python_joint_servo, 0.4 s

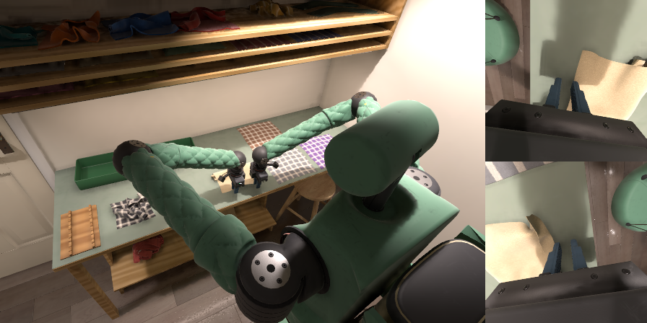R joints 90 42 -119 113 74 -62 -7, 662 -169 20, 3 0 -100, -99 13 -3, 19. L joints 92 18 -121 102 82 -60 -11, 688 -50 21, 4 0 -100, 99 -13 4, 20. Torso joints 701. Base. Camera -77 426 1045, 61 -41 -68, -52 -85 4
right.servo_j([1.563, 0.738, -2.086, 1.981, 1.293, -1.089, -0.120])
right.gripper.move(0.019)
left.servo_j([1.599, 0.313, -2.105, 1.777, 1.430, -1.046, -0.192])
left.gripper.move(0.020)
torso.move(0.701)
base.move(0.000, 0.000, 0.000)

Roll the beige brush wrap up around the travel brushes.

right.servo_j([1.598, 0.745, -2.086, 2.003, 1.357, -1.114, -0.138])
right.gripper.move(0.024)
left.servo_j([1.627, 0.320, -2.097, 1.798, 1.495, -1.064, -0.212])
left.gripper.move(0.024)
